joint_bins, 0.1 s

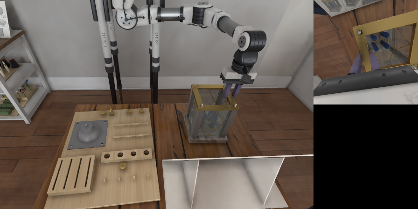R joints -86 94 89 81 85 91 7, 658 418 208, 1 -1 -100, -4 -100 1, 23. Torso joints 672. Base. Camera 1183 65 646, -74 8 -67, 8 100 3

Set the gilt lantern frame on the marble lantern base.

128 128 128 128 129 128 127 0 128 128 128 128
